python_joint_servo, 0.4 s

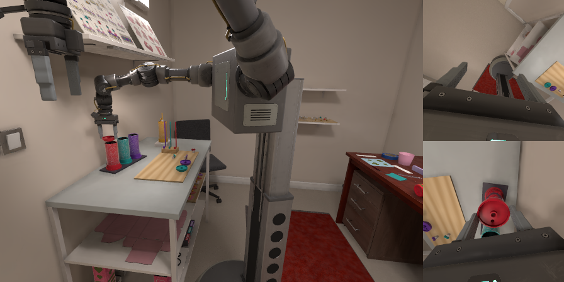R joints 93 25 -124 38 -70 27 29, 666 -421 1057, 0 0 -100, 98 -19 0, 67. L joints 138 28 -132 88 -77 42 139, 548 320 1348, 0 0 -100, 0 -100 0, 110. Torso joints 904. Base. Camera 347 811 1380, -20 -94 -28, -98 21 2
right.servo_j([1.625, 0.430, -2.169, 0.672, -1.226, 0.479, 0.500])
right.gripper.move(0.067)
left.servo_j([2.415, 0.494, -2.307, 1.543, -1.349, 0.725, 2.423])
left.gripper.move(0.110)
torso.move(0.904)
base.move(0.000, 0.000, 0.000)

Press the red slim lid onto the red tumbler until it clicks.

right.servo_j([1.614, 0.444, -2.175, 0.664, -1.213, 0.482, 0.485])
right.gripper.move(0.057)
left.servo_j([2.415, 0.494, -2.306, 1.543, -1.350, 0.725, 2.424])
